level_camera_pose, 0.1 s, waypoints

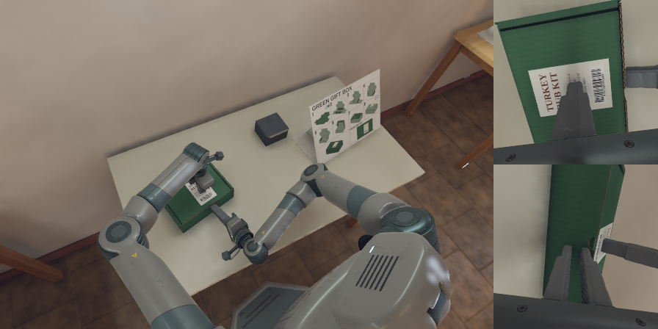R -79 1088 452, -58 37 72, -23 -93 29, 14. L -136 1055 520, -2 100 3, 63 4 -78, 0. Base. Camera 1149, 4 85 52, 100 -4 0
R480772363442537572477407529014 L466764380498600503563504422000 B500500500

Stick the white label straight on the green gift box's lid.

R480772364442537573477407529014 L470766375499600502563502422000 B500501500
